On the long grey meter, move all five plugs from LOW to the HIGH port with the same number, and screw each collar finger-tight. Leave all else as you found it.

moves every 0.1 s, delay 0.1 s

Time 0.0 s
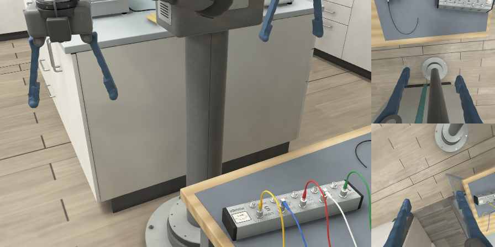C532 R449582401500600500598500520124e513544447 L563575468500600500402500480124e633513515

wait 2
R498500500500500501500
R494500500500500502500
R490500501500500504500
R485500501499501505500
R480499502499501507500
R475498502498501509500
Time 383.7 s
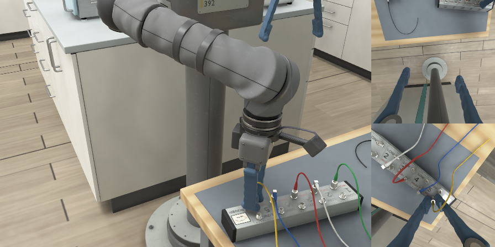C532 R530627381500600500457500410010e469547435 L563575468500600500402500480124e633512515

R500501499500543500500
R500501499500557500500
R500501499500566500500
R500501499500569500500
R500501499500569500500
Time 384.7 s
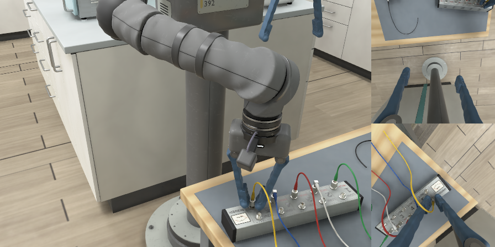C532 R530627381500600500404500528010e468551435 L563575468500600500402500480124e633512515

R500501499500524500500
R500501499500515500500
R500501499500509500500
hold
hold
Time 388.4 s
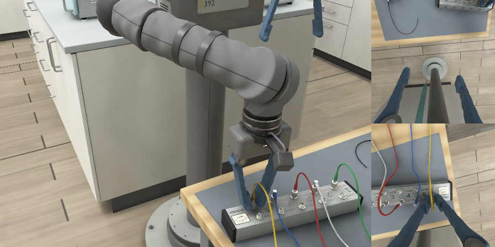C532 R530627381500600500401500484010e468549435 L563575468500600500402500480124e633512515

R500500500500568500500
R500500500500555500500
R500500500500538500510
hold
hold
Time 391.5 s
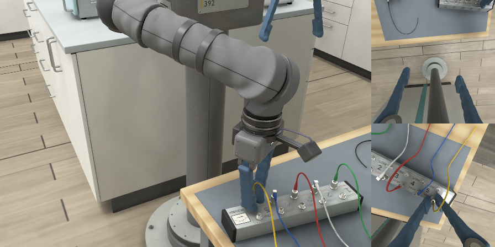C532 R530627381500600500428500431010e468547435 L563575468500600500402500480124e633512515

R500500500500573500500
R500500500500575500500e498510500
R500500500500575500500
R500500500500568499500
R500500500500555499500
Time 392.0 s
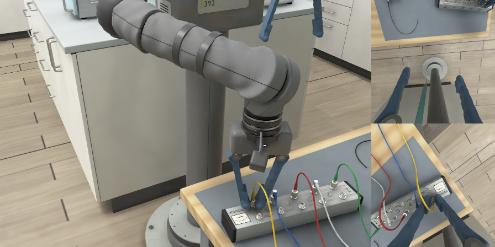C532 R530627381500600500401500514010e468550435 L563575468500600500402500480124e633512515

R500500500500538500510
R500500500500522500500
hold
hold
hold
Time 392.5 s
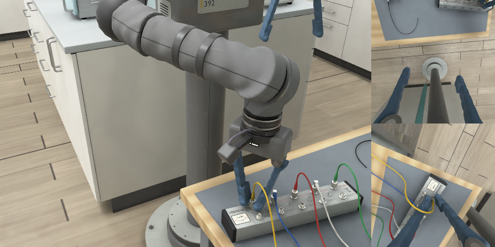C532 R530627381500600500416500554010e468552436 L563575468500600500402500480124e633512515

hold
hold
hold
hold
hold
R500500500500489500500
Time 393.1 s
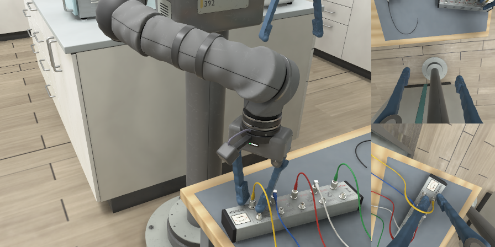C532 R530627381500600500416500554020e468552436 L563575468500600500402500480124e633512515

R500500500500471500500
R500500500500451500500
R500500500500437500500
R500500500500430500500
R500500500500427500500
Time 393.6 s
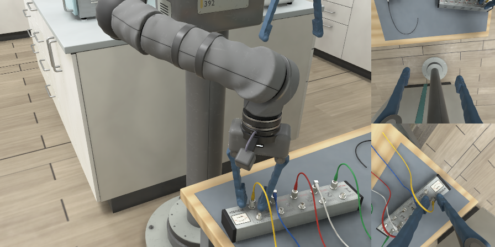C532 R530627381500600500400500507020e468550435 L563575468500600500402500480124e633512515

R500500500500425500500
R500500500500425500500
R500500500500432500500
R500500500500445500500
R500500500500462500480
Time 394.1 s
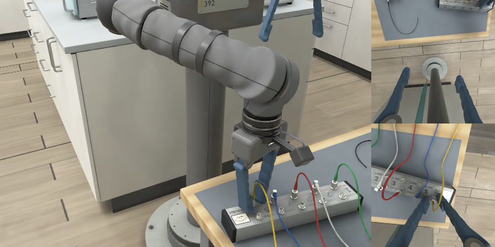C532 R530627381500600500432500426020e468548435 L563575468500600500402500480124e633512515

R500499500500479500500
hold
R500500500500497500500
hold
hold
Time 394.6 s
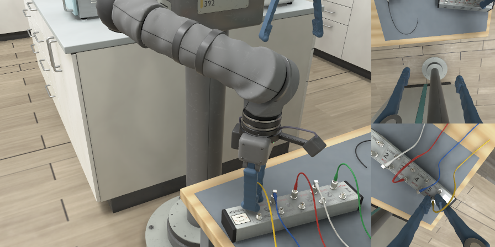C532 R530627381500600500460500408010e468547435 L563575468500600500402500480124e633512515

hold
hold
R500499500500519500500
R500499500500539500500
R500500500500558500500
R500500500500568500500
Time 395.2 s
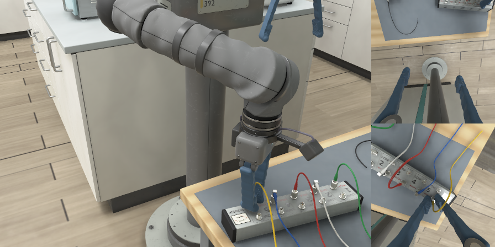C532 R530627381500600500441500419010e468547435 L563575468500600500402500480124e633512515

R500500500500572500500
R500500500500574500500
R500500500500575500500
R500500500500573500500
R500500500500562500500
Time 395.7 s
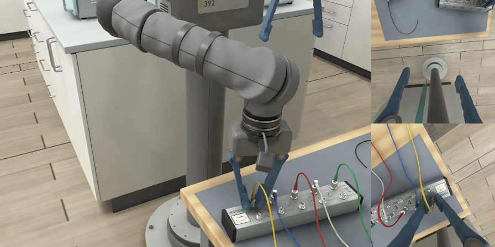C532 R530628381500600500400500503010e468550435 L563575468500600500402500480124e633512515

R500500500500548500510
R500500500500529500500
R500500500500515500500
hold
R500500500500498500500
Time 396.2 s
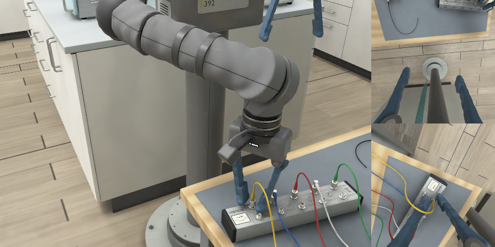C532 R530628381500600500415500553020e468551435 L563575468500600500402500480124e633512515

R500500500500481500500
R500499500500461500500
R500499500500444500500
R500500500500433500500
R500500500500428500500
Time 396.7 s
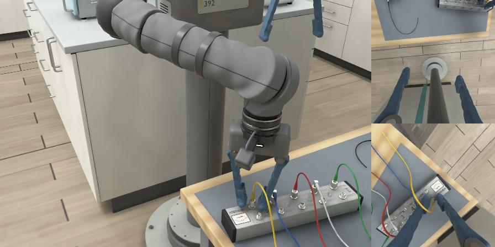C532 R530627381500600500401500516020e468550435 L563575468500600500402500480124e633512515

R500500500500425500500
R500500500500425500500
R500500500500427500500
R500500500500438500500
R500500500500453500480
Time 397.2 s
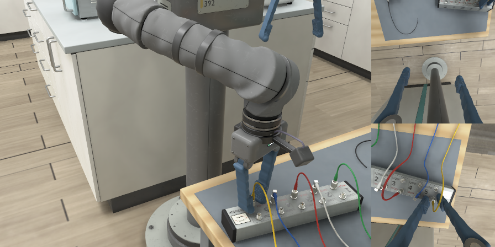C532 R530627381500600500439500421020e468547435 L563575468500600500402500480124e633512515

R500500500500471500500
R500500500
hold
hold
hold
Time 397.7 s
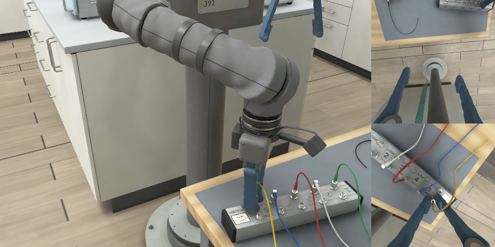C532 R530627381500600500460500408011e469547435 L563575468500600500402500480124e633512515

R500500500500503500500
R500500500500519500500
R500500500500538500500
R500500500500556500500
R500500500500567500500
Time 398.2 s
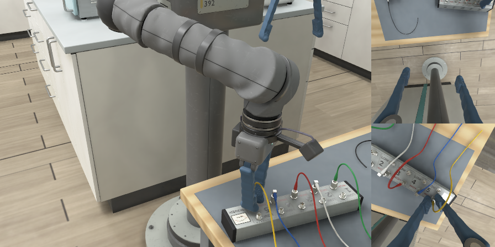C532 R530627381500600500441500419010e469547435 L563575468500600500402500480124e633512515

R500500500500572500500
R500500500500575500500e498510500
R500500500500575500500
R500500500500573500500
R500500500500562500500
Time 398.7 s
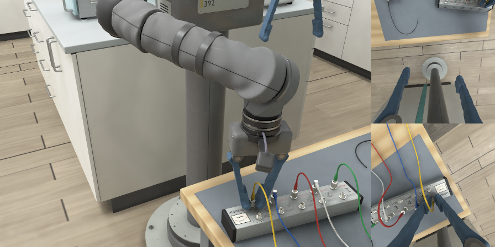C532 R530628381500600500401500513010e468550435 L563575468500600500402500480124e633512515

R500500500500547500510
R500500500500529500500
R500500500500515500500
hold
R500500500
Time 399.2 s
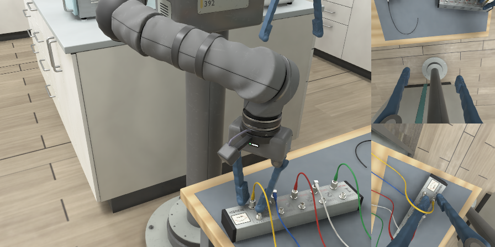C532 R530627381500600500415500553021e468552436 L563575468500600500402500480124e633512515

hold
R500500500500497500500
R500500500500481500500
R500500500500461500500
R500500500500443500500
R500500500500433500500
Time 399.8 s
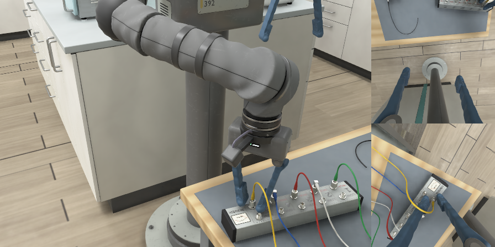C532 R530628381500600500406500533020e468551435 L563575468500600500402500480124e633512515

R500500500500428500500
R500500500500426500500
R500500500500425500500
R500499500500427500500
R500500500500438500500
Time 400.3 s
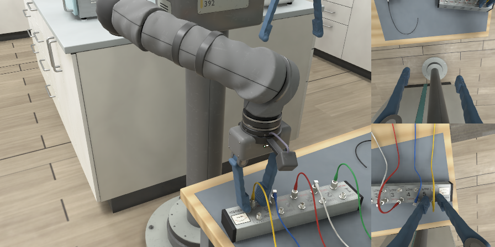C532 R530627381500600500419500441020e468548435 L563575468500600500402500480124e633512515

R500500500500452500480
R500500500500471500500
R500500499500485500500
hold
hold
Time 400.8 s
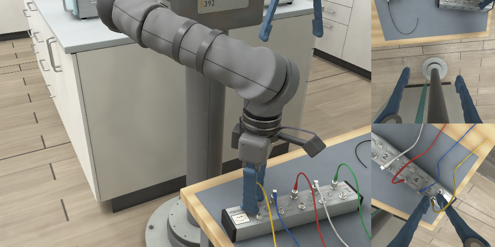C532 R530628381500600500460500408011e469547435 L563575468500600500402500480124e633512515

hold
R500500500500503500500
R500500500500519500500
R500500500500539500500
R500500500500557500500
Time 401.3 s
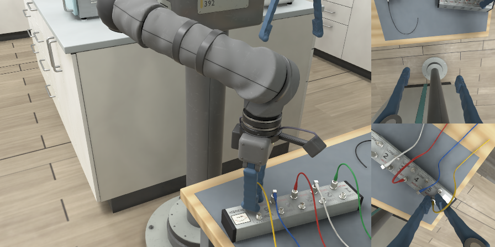C532 R530628381500600500453500412010e469547435 L563575468500600500402500480124e633512515

R500500500500567500500
R500500500500572500500
R500500500500574500500
R500500500500575500500
R500500500500573500500
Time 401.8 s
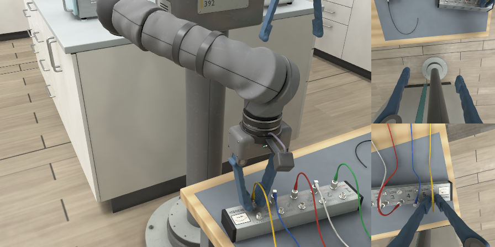C532 R530628381500600500404500473010e468549435 L563575468500600500402500480124e633512515

R500500500500562500500
R500500500500548500510
R500500500500529500500
R500500500500515500500
hold
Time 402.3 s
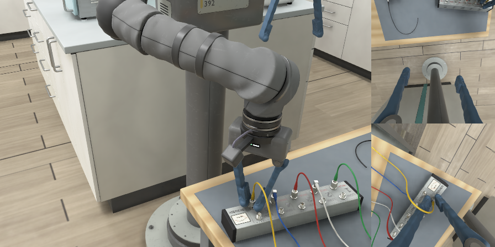C532 R530628381500600500413500550010e468551435 L563575468500600500402500480124e633512515

hold
hold
R500500500500497500500
R500500500500481500500
R500500500500461500500
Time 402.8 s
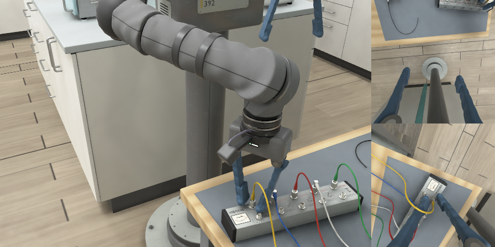C532 R530628381500600500415500553020e468551435 L563575468500600500402500480124e633512515

R500500500500443500500
R500500500500433500500
R500500500500428500500
R500500500500426500500
R500499500500425500500
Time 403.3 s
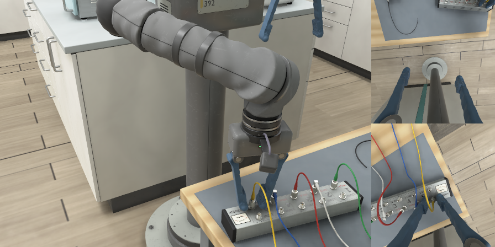C532 R530628381500600500405500468020e468549435 L563575468500600500402500480124e633512515

R500500500500427500500
R500500500500438500500
R500500500500452500480
R500500499500471500500
R500500500500485500500
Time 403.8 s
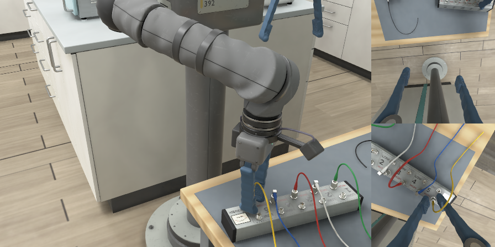C532 R530628381500600500456500410019e469547435 L563575468500600500402500480124e633512515

R500500500
hold
hold
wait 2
R500500500500519500500
R500500500500539500500
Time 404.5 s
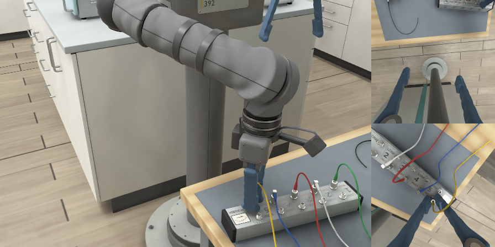C532 R530628381500600500461500408010e469547435 L563575468500600500402500480124e633512515

R500500500500558500500
R500500500500568500500
R500500500500573500500
R500500500500575500500e497510500
R500500500500575500500
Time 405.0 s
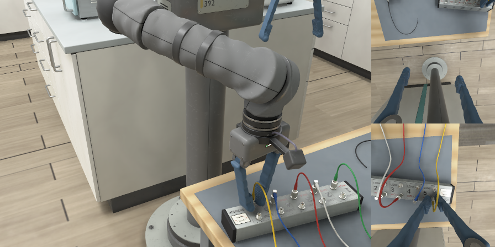C532 R530628381500600500407500464010e468549435 L563575468500600500402500480124e633512515

R500500500500573500500
R500500500500562500500
R500500500500547500510
R500500500500529500500
hold
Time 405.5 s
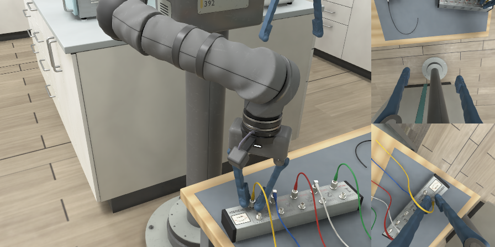C532 R530628381499600500411499547010e468552436 L563575468500600500402500480124e633512515

hold
hold
hold
R500500500500497500500
R500500500500481500500
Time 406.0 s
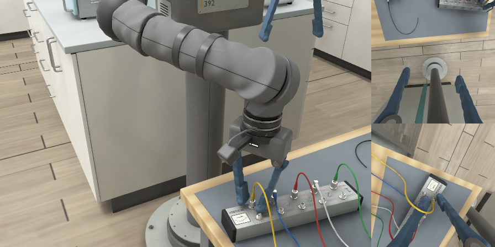C532 R530628381500600500416500554020e468552436 L563575468500600500402500480124e633512515

R500500500500461500500
R500500500500443500500
R500500500500433500500
R500500500500428500500
R500500500500426500500
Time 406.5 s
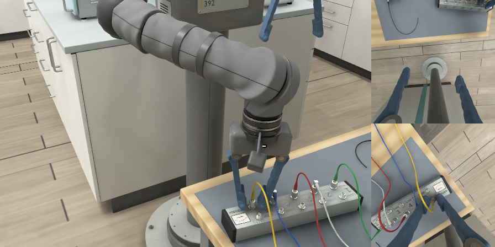C532 R530628381500600500400500497020e468550435 L563575468500600500402500480124e633512515

R500500500500425500500
R500500500500427500500
R500500500500438500500
R500500500500453500480
R500500500500471500500
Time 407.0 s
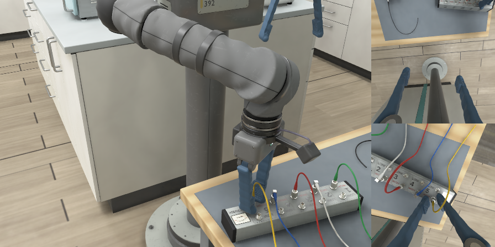C532 R530628381500600500444500417020e468548435 L563575468500600500402500480124e633512515

hold
hold
hold
hold
R500499500500503500500
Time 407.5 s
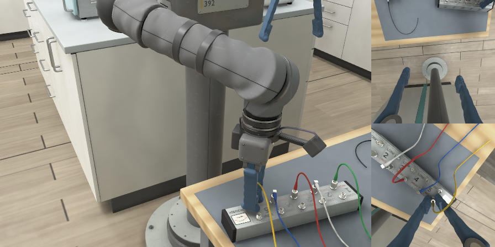C532 R530628381500600500460500408010e469547435 L563575468500600500402500480124e633512515

R500499500500519500500
R500500500500538500500
R500500500500557500500
R500500500500567499500
R500500500500572499500
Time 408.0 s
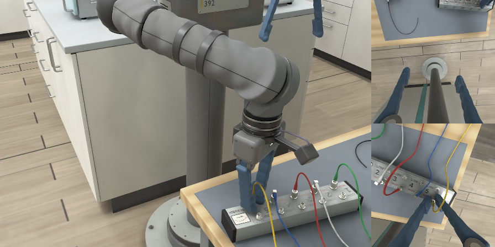C532 R530628381500600500428500431010e469548435 L563575468500600500402500480124e633512515

R500500500500574500500
R500500500500575500500
R500500500500573500500
R500500500500562500500
R500500500500548500510
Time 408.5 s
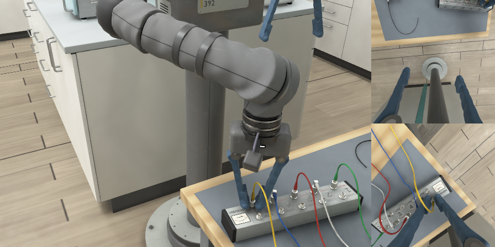C532 R530628381500600500405500530010e468550435 L563575468500600500402500480124e633512515

R500500500500529500500
hold
hold
R500500499500498500500
R500500499500481500500
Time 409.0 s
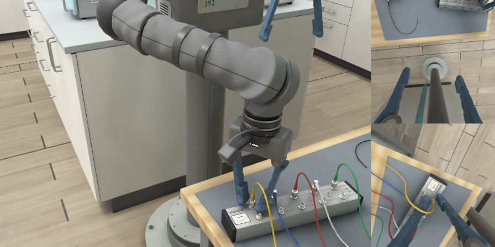C532 R530628381500600500415500553020e468551435 L563575468500600500402500480124e633512515

R500500499500462500500
R500500500500444500500
R500500501500433500500
R500500500500428500500
R500500500500426500500
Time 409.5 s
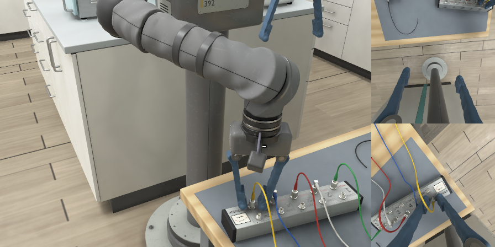C532 R530628381500600500400500497020e468550435 L563575468500600500402500480124e633512515

R500499500500425500500
R500500500500427500500
R500500500500438500500
R500500500500452500480
R500500500500471500500
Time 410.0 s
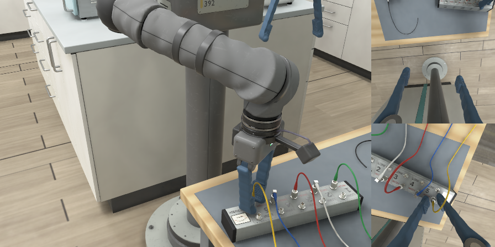C532 R530628381500600500449500414020e469547435 L563575468500600500402500480124e633512515

R500500500500485500500
hold
hold
R500500500
R500500500500503500500
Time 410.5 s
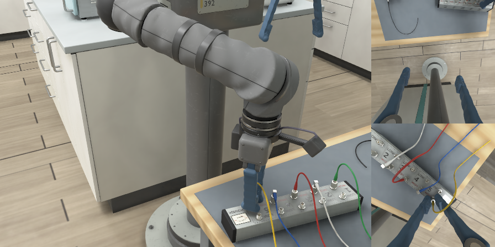C532 R530628381500600500461500408010e469547435 L563575468500600500402500480124e633512515

R500500500500519500500
R500500500500539500500
R500500500500557500500
R500500500500567500500
R500500500500572500500
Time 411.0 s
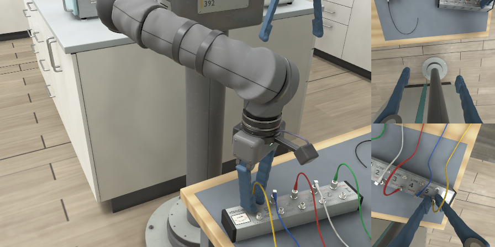C532 R530628381500600500428500431010e468547435 L563575468500600500402500480124e633512515

R500500500500574500500
R500500500500575500500
R500500500500573499500
R500500500500562499500e498510500
R500500500500548500510
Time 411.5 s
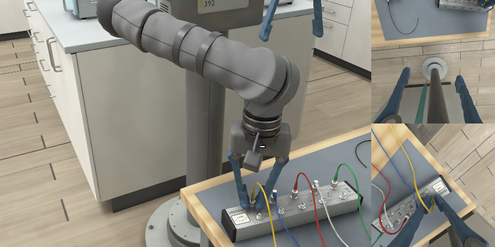C532 R530628381500600500403500522010e468550435 L563575468500600500402500480124e633512515

R500500500500529500500
R500500500500515500500
hold
hold
hold
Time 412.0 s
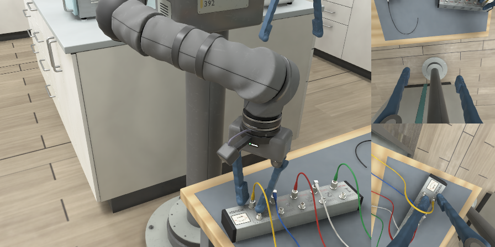C532 R530628381500600500416500554020e468552436 L563575468500600500402500480124e633512515

R500500500500497500500
R500500500500481500500
R500500500500461500500
R500500500500443500500
R500500500500433500500
R500500500500428500500
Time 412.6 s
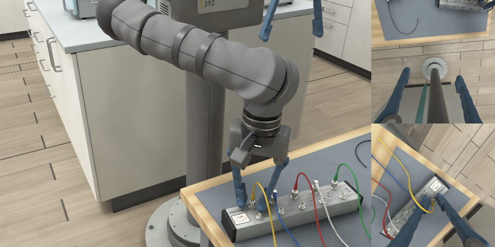C532 R530628381500600500401500516020e468550435 L563575468500600500402500480124e633512515

R500500500500426500500
R500500500500425500500
R500500500500427500500
R500500500500438500500
R500500500500452500480
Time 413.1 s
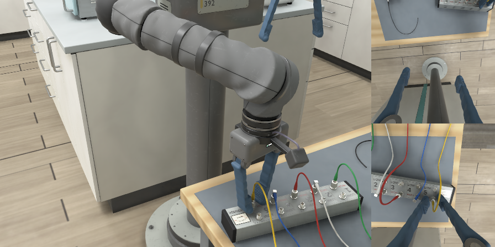C532 R530628381500600500432500427020e468548435 L563575468500600500402500480124e633512515

R500500500500471500500
R500500499500485500500
R500500500
hold
hold
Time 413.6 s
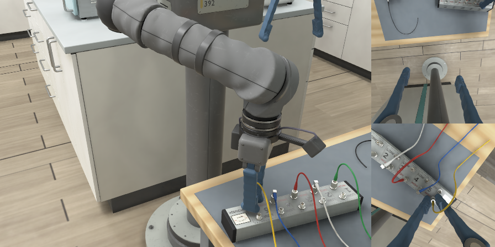C532 R530628381500600500460500408011e468547435 L563575468500600500402500480124e633512515

hold
hold
R500500500500519500500
R500500500500539500500
R500500500500558500500
R500500500500568500500
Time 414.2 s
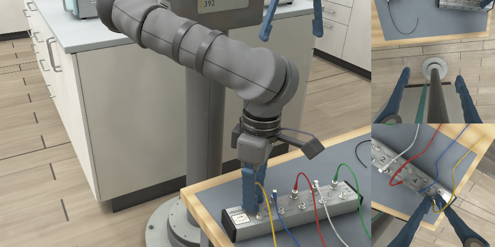C532 R530628381500600500447500415010e468547435 L563575468500600500402500480124e633512515

R500500500500573500500
R500500500500575500500
R500500500500575500500
R500500500500573500500
R500500500500562500500
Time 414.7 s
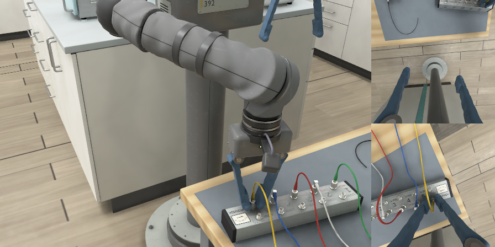C532 R530628381500600500400500504010e468550435 L563575468500600500402500480124e633512515

R500500500500547500510
R500500500500529500500
hold
hold
hold
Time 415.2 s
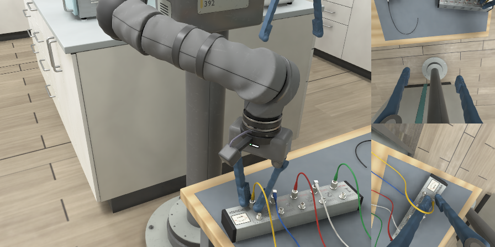C532 R530628381500600500415500553017e468551435 L563575468500600500402500480124e633512515

hold
R500500499500497500500
R500500499500481500500
R500500500500461500500
R500500500500443500500
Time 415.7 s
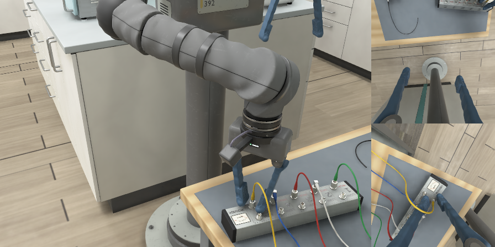C532 R530628381499600500411500546020e468551435 L563575468500600500402500480124e633512515

R500500500500433500500
R500500500500428500500
R500500500500426500500
R500500500500425500500
R500500500500427500500
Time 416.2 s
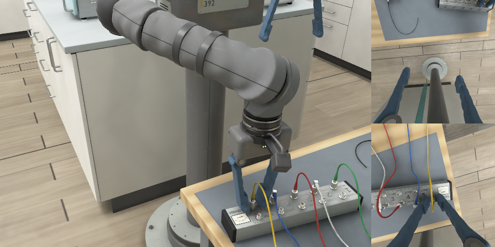C532 R530628381500600500414500449020e468548435 L563575468500600500402500480124e633512515

R500500500500438500500
R500500500500452500480
R500500500500471500500
R500500500
hold
